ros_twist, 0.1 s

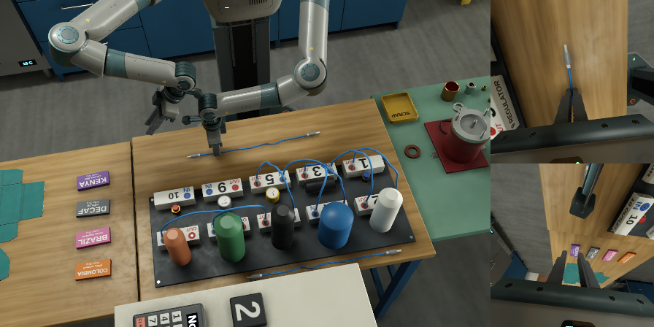R 450 -390 1006, 0 -57 -82, 100 0 0, 28. L 458 -184 813, 0 0 -100, -100 0 0, 5. Base. Camera 1499 -174 2326, -54 5 -84, 16 99 -5

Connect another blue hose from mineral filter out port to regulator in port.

right_twist: {linear: {x: 0.000, y: 0.000, z: 0.000}, angular: {x: 0.00, y: 0.00, z: 0.00}}
right_gripper: {position: 0.028}
left_twist: {linear: {x: 0.006, y: 0.002, z: -0.001}, angular: {x: 0.00, y: 0.00, z: 0.00}}
left_gripper: {position: 0.028}
cmd_vel: {linear: {x: 0.000, y: 0.000}, angular: {z: 0.00}}
